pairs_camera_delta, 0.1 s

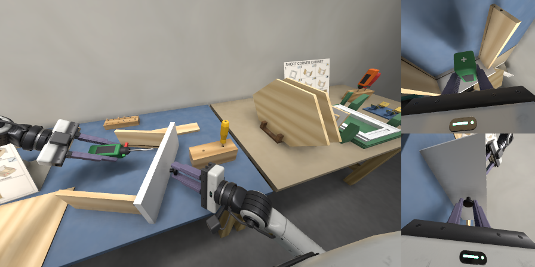R -83 125 453, -82 -19 54, 0 -94 -34, 30. L -307 67 479, 75 28 60, -3 -89 46, 42. Base. Camera 468, 0 -77 -64

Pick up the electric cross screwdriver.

R: position x=+0 y=+0 z=+0 rotation rx=+0.0 ry=+0.0 rz=-0.1 grip=-29 | L: position x=-10 y=+30 z=+23 rotation rx=+5.5 ry=+2.7 rz=+3.8 grip=-10
